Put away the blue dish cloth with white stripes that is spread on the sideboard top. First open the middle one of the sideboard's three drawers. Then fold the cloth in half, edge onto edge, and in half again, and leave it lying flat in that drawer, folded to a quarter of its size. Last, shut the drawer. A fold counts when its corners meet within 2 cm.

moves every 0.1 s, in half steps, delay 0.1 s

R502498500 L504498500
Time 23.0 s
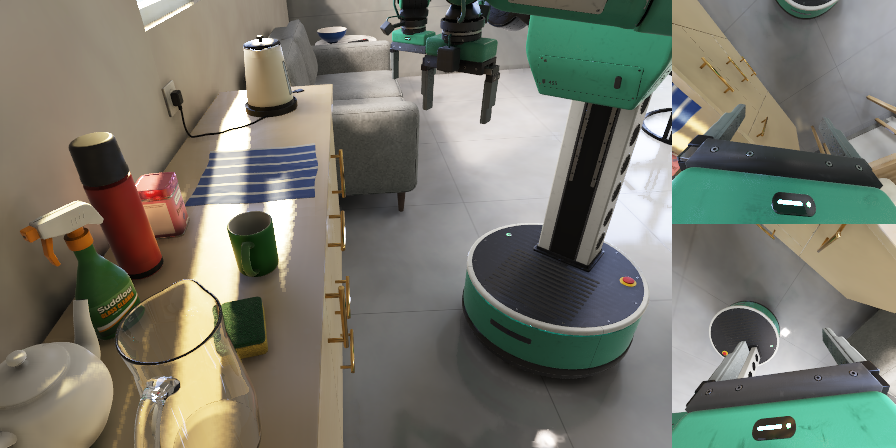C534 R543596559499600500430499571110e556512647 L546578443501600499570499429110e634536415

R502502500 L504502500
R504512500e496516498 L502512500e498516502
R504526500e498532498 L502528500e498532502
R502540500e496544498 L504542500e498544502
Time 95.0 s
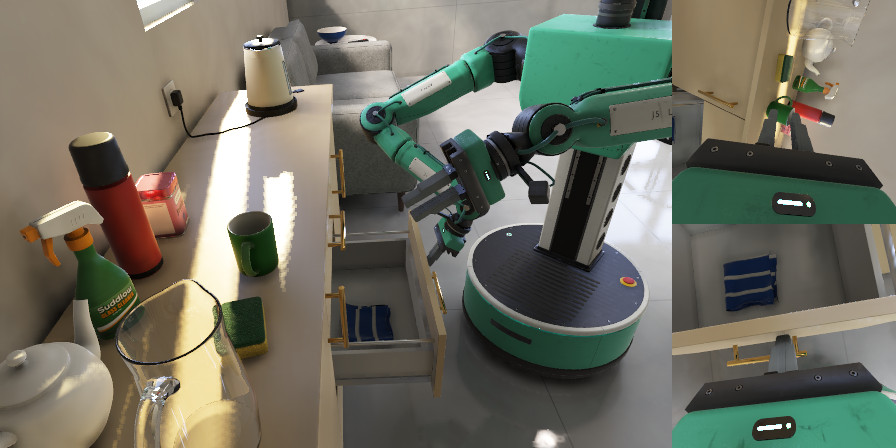C534 R544707494446584500500500600000e520625561 L517592387412546484455411492020e659559402

R367500501501502526500
R369500501501502528500e493486513
R369500501499500526500e495488510
R375500502500500522500e495486510
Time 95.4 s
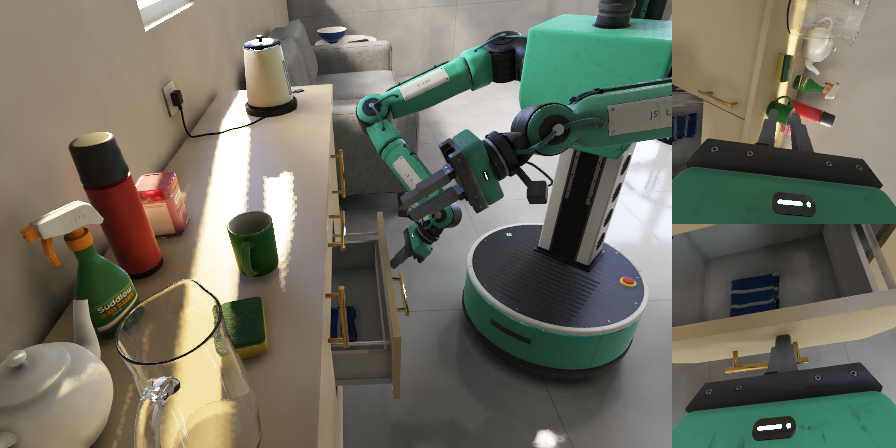C534 R515708494430572501501500600000e517619565 L517592387412546484455411492020e658559402

R379498502500500518500e495488508
R385498501e495488510
R397498502e495488510
R419496502e497492508
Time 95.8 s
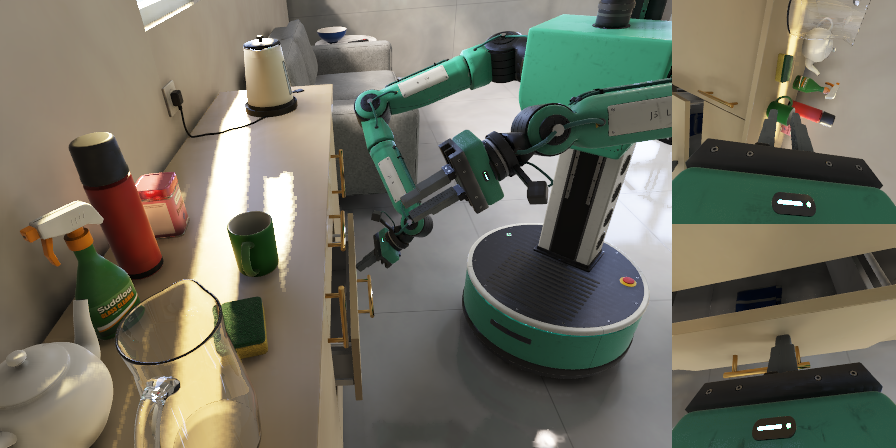C534 R492708495424565501501500600000e516616567 L517592387412546484455411492020e659559402

R440496502e498494502
R456496502
R464496502
R480496502
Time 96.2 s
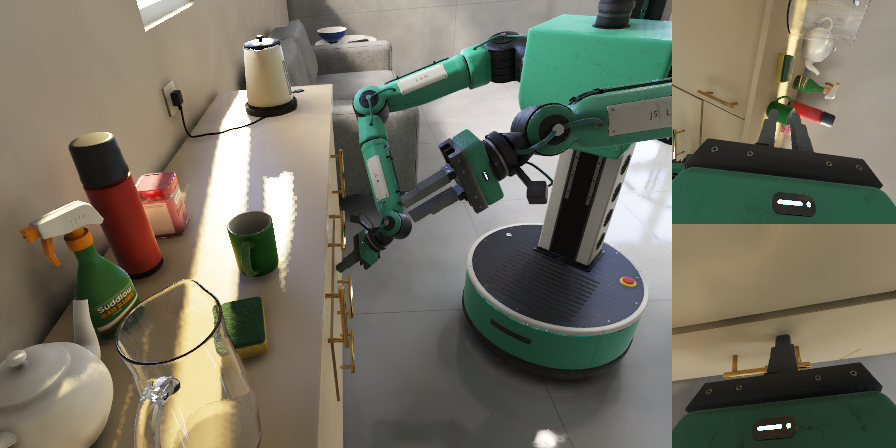C534 R481708495424565501500500600000e516615568 L517592387412546484455411492020e659559402

hold
hold
R508492501500502504510
R534484503500502502530
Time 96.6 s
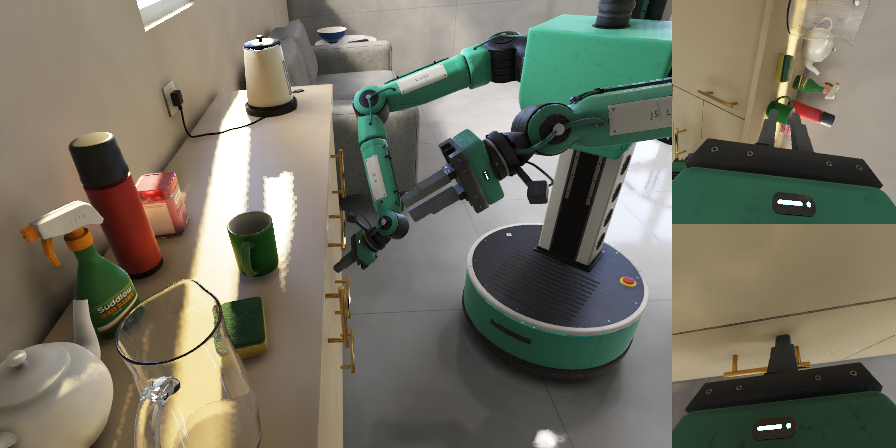C534 R481708495424565501500499600000e516615568 L517592387412546484455411492020e659559402

R569470511498500498500e497490510
R587452519499500494522e494480520
R588440527501500490500e491470531
R579432536501500486521e490464541
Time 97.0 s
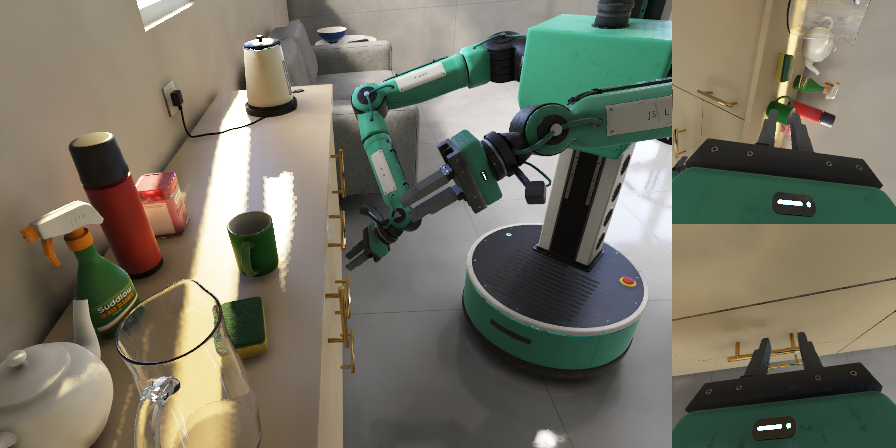C534 R495701498426567501501500600051e515611573 L517592387412546484455411492020e659559402

R572428539500500484500e491462549
R567432537500500484509e495470546
R553446529501500488500e497476532
R536462520501502492500
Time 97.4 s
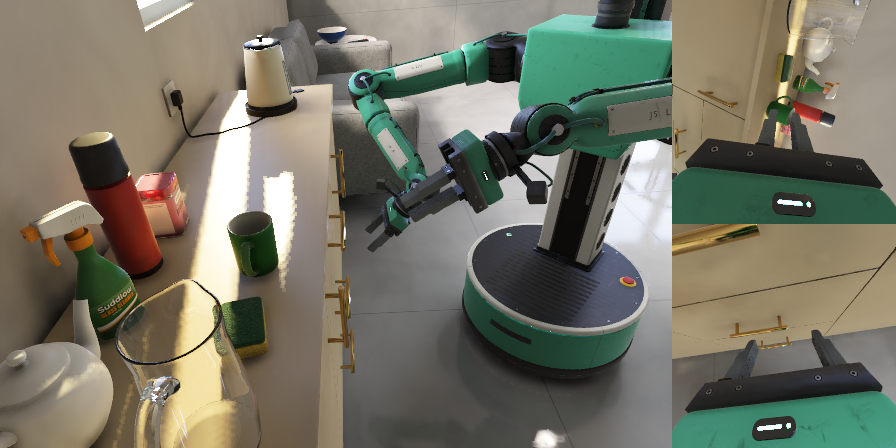C534 R508688504432574500500500600080e513606581 L517592387412546484455411492020e659559402

R519480510501502494500
hold
hold
R502498500
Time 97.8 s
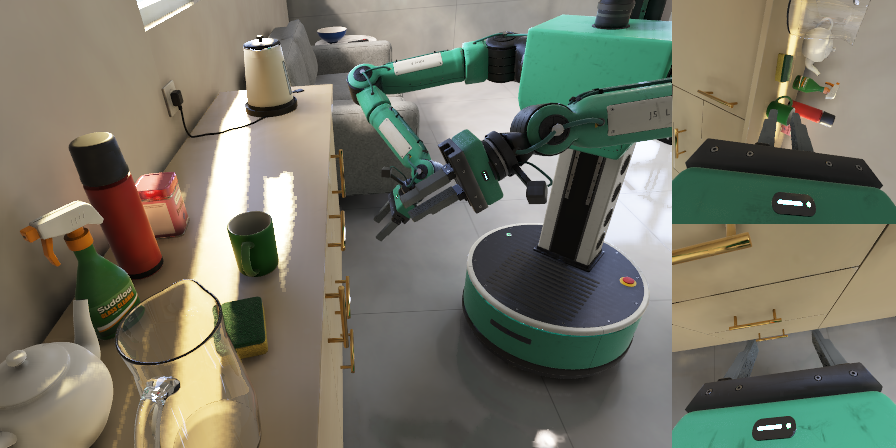C534 R512684507436577501501500600080e513603584 L517592387412546484455411492020e659559402

hold
hold
hold
hold
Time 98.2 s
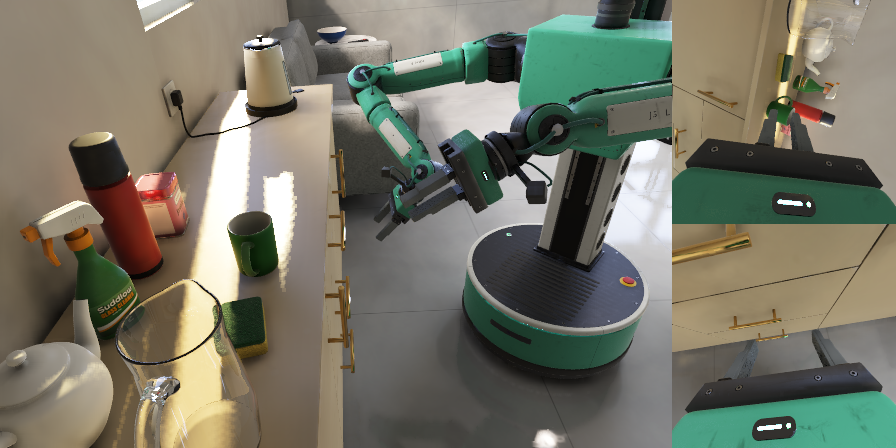C534 R513684507436577501501500600080e513603584 L517592387412546484455411492020e659559402

hold
hold
hold
hold
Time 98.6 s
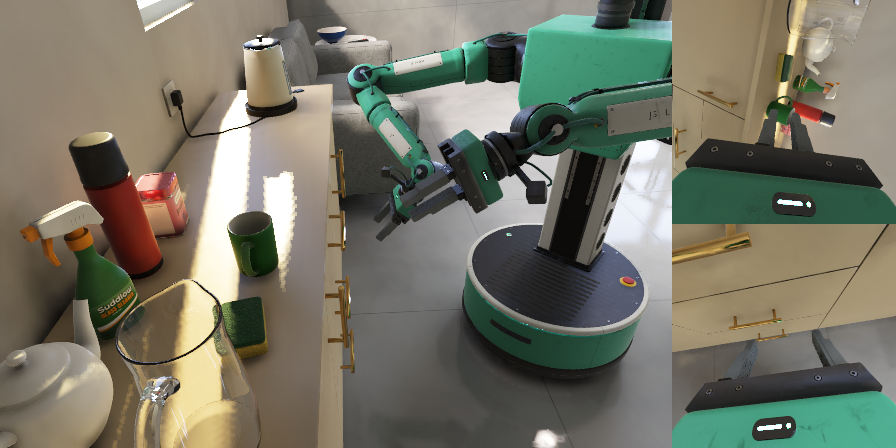C534 R513684507436577501501500600080e513603584 L517592387412546484455411492020e659559402

done
